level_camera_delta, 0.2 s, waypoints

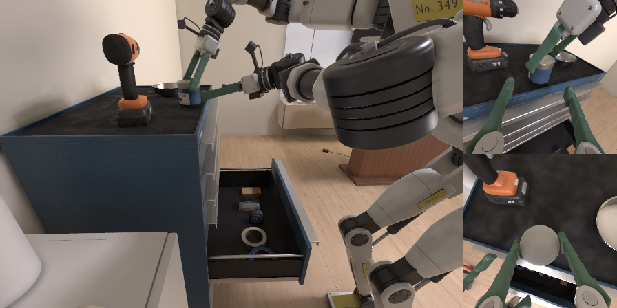R -145 130 776, -44 87 -22, -43 0 90, 78. L -48 144 727, -85 29 45, 47 0 88, 112. Camera 798, 0 45 89, 100 0 0

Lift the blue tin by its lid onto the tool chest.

R501499500500500500490 L500500499500500500500
